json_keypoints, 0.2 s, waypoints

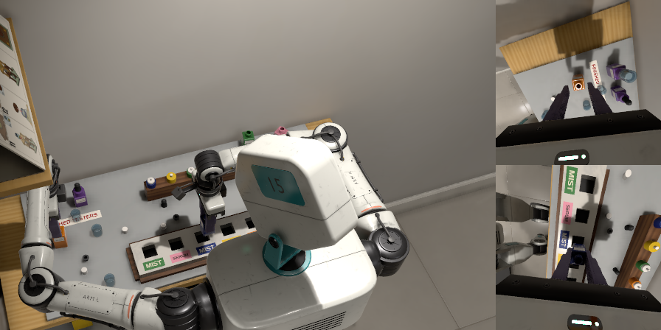R 404 55 103, 0 -1 -100, 100 2 0, 32. L 515 440 111, 0 0 -100, 99 -15 0, 47. Base. Camera -544 404 1728, 54 -26 -80, -35 -94 7
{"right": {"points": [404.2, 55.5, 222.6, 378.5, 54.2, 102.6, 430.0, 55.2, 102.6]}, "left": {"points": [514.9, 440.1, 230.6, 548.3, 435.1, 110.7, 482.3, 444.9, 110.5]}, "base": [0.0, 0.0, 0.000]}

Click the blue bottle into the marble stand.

{"right": {"points": [400.5, 68.1, 217.6, 379.6, 67.7, 97.5, 422.2, 67.9, 97.7]}, "left": {"points": [514.9, 439.9, 230.7, 548.3, 434.9, 110.8, 482.3, 444.7, 110.5]}, "base": [0.1, -0.1, 0.000]}
